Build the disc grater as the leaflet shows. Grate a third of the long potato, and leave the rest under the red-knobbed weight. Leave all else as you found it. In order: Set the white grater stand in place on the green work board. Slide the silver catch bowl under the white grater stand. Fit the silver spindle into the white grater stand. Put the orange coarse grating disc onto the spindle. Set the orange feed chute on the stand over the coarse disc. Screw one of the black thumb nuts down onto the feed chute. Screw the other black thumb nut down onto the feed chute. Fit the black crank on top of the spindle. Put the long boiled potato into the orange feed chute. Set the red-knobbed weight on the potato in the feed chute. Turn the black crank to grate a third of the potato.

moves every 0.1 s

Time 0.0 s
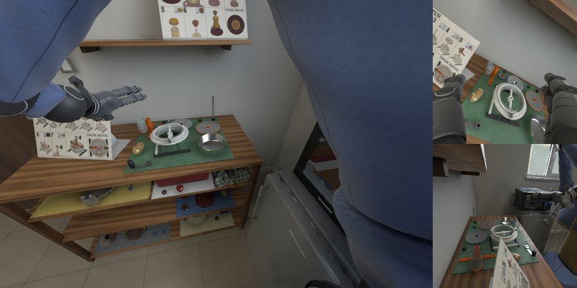C537 R406558381482538591585460534152t500408677i515590678m485590678e499453316

R500499499
R500491499e502494493
R500480498e505484479
R500472497e509482478
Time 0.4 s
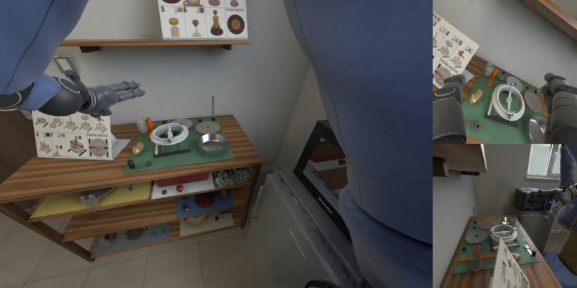C537 R406553381482538591585460534152t500408677i515590678m485590678e500449311

R500470498e513486487
R500478500
R500491500
hold
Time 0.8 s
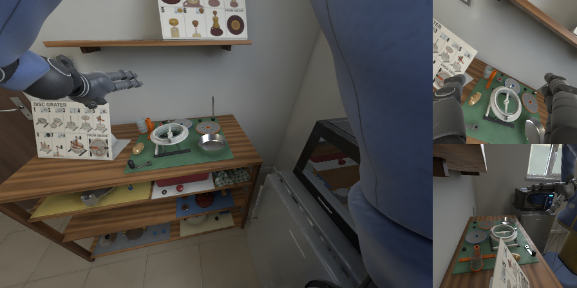C537 R406546381482538591585460534152t500408677i515590678m485590678e504445307

hold
hold
hold
R500498499
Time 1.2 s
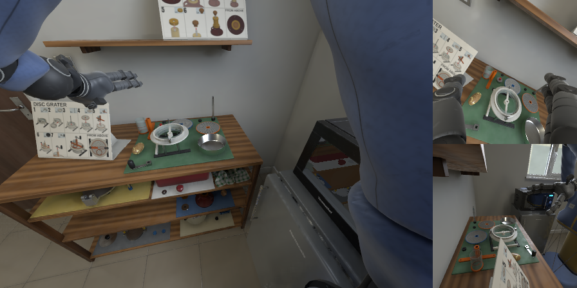C537 R406546381482538591585460534152t500408677i515590678m485590678e504445307

R500497498
hold
hold
hold
hold
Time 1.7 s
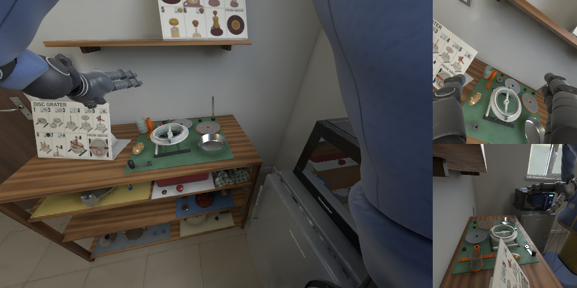C537 R406545381482538591585460534152t500408677i515590678m485590678e505444307

B501505498
B503512495
B504520492
B506528489
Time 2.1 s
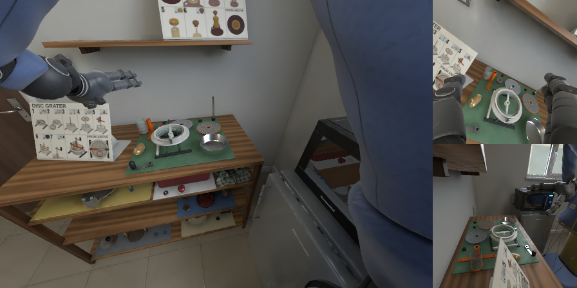C537 R405545381482538591585460534152t500408677i515590678m485590678e505445307

B508536485
B509542482
B510548480
B512554478
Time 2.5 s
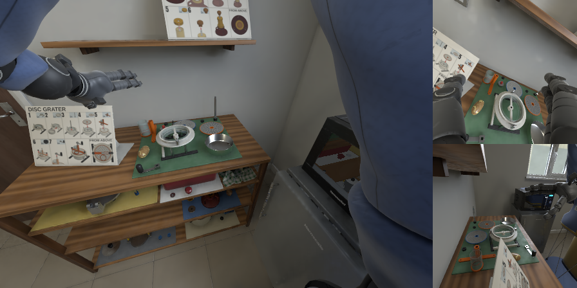C537 R405545381482538591585460534152t500408677i515590678m485590678e506445307

B513559476
B513562475
B514564474
B515566473
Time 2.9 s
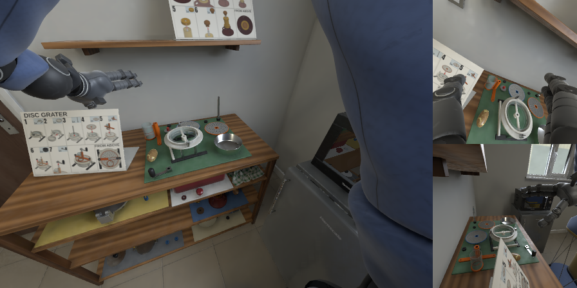C537 R406545381482538591585460534152t500408677i515590678m485590678e507445307

B515567473
B515567473
B515566473
B515564474
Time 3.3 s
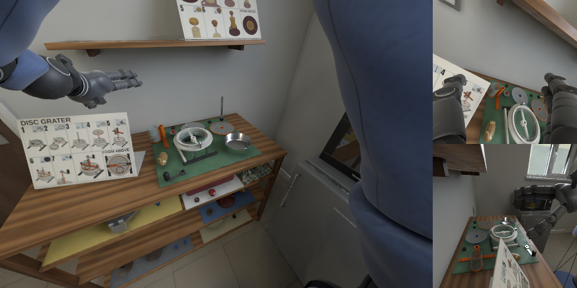C537 R406545381482538591585460534152t500408677i515590678m485590678e508444307

B514561475
B512556477
B511551479
B510546481
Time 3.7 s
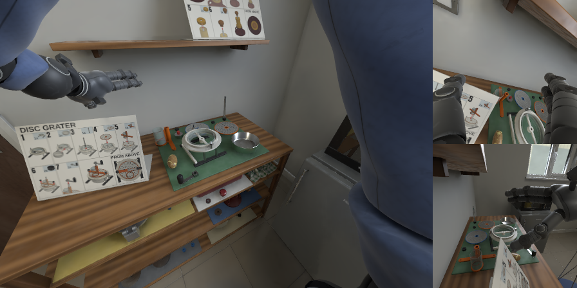C537 R406545381482538591585460534152t500408677i515590678m485590678e507444307

B509540484
B507532487
B505525490
B503517493
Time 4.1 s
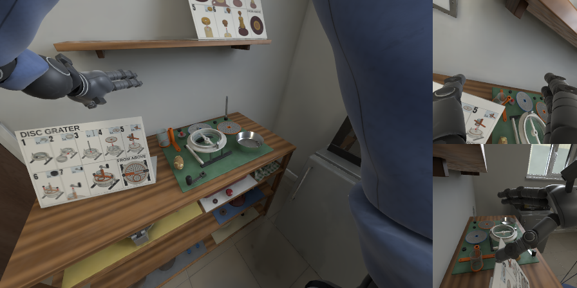C537 R406545381482538591585460534152t500408677i515590678m485590678e506444307

B502509496
hold
hold
hold
